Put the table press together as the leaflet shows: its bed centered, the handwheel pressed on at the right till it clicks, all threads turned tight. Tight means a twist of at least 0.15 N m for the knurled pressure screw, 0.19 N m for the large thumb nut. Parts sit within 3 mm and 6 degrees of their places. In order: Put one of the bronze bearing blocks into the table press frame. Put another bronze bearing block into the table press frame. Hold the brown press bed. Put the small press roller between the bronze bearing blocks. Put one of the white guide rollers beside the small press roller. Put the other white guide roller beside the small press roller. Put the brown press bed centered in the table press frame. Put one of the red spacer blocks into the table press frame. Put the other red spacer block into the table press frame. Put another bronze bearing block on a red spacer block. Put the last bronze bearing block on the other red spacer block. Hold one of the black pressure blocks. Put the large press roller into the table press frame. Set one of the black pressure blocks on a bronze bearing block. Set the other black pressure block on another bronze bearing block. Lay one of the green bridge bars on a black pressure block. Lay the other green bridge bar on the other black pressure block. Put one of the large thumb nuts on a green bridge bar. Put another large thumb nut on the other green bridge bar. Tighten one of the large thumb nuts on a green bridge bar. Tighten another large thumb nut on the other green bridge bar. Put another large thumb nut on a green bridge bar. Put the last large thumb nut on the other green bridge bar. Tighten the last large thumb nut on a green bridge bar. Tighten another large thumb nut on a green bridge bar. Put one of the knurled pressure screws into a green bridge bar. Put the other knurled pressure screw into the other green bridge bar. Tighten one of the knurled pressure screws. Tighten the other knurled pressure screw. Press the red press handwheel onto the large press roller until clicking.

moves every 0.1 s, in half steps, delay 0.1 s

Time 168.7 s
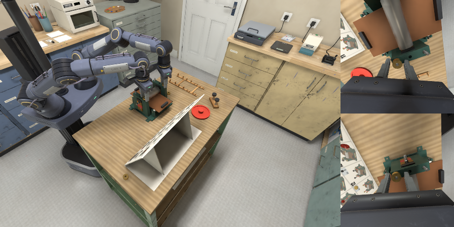C548 R470659425500600500429500571036e396600399 L496659456500600501451500587036e429606498

R497500499500402500500e507514488 L497500499500402500500
R498498501502392499500 L497500499500394500500
R497498499502392499500 L498498501500392500500
R497498499500392500500 L496498502500390500500
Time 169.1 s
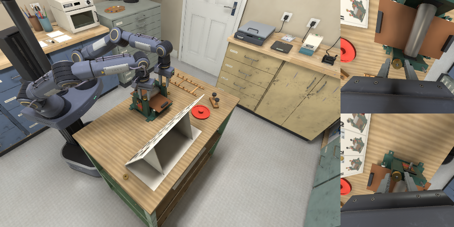C548 R470659425500600501400500502036e396602397 L496659456500600501404499528036e429605496

R497498499500392500500e508516494 L496498500500392500500
R498498501500392500500 L497498499500394500500
R497500499500394500500 L497498499500394500500
R496500500500394500500 L496498502500392500500e502502499
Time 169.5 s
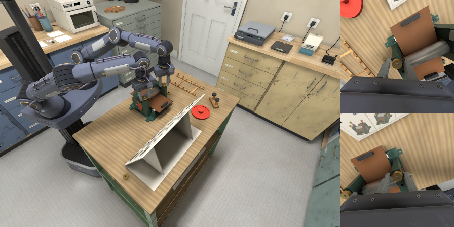C548 R470659425499600500429500429036e398604395 L496659456499600500413499450036e428604495

R496500500500390500500e507516492 L496498502500390500500
R498498501500390500500 L498500501500392500500
R499498498500394500500 L497498499500394500500
R497498499500394500500 L496498500500392500500
